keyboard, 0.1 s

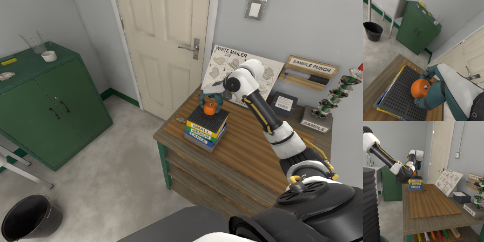R 118 483 496, 1 100 1, -81 0 58, 47, tips 14 13 124, 24 75 125, 6 76 125, -10 43 56, -22 42 51. Base. Head -24 49. Camera 694, 0 76 65, 100 0 0

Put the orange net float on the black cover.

> f1 x14
